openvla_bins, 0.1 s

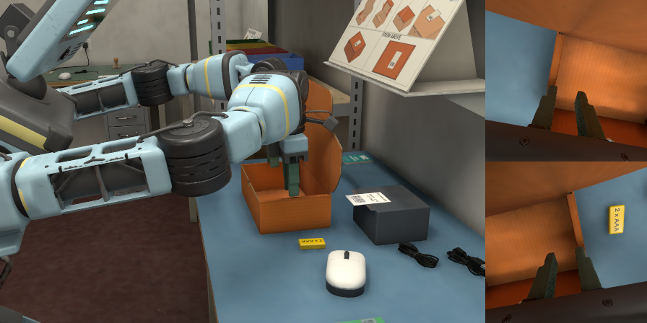R 101 53 1020, 7 94 33, 16 32 -94, 26. L 74 -4 1190, 6 94 32, 15 31 -94, 26. Base. Camera 474, -3 -95 -32

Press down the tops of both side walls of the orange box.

124 125 119 129 141 146 60 127 123 130 126 108 119 60 128 128 128
